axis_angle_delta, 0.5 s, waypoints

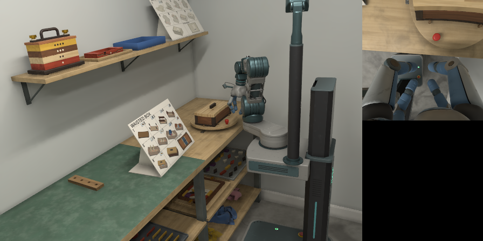R 321 -224 149, 12 0 -99, -70 -70 -8, 40, tips 0 -30 158, 30 0 157, 0 30 158, -29 0 158. Base. Camera -275 1581 817, 45 -82 -35, -89 -45 -9

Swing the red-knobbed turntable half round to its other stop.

position: 0.0 0.0 0.1; rotation: 0.06 -0.55 0.83 0.6; gripper: 4.1; thumb: 0.0 0.0 0.0; index: 0.0 0.0 0.0; middle: 0.0 -0.1 0.0; ring: 0.0 0.0 0.0
base: 8.2 -0.4 -4.9
